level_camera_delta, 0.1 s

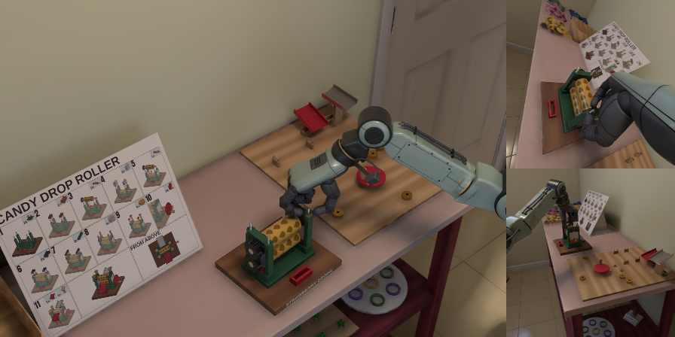R 122 1211 1238, -3 100 0, -100 -3 -6, 11, tips 22 35 129, 23 78 131, 8 53 85, -13 49 75. Base. Camera 1358, 0 66 75, 100 0 0

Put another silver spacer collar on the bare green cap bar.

R502481505500499500499t500501500i500501500m500499504r500499503 B500500500
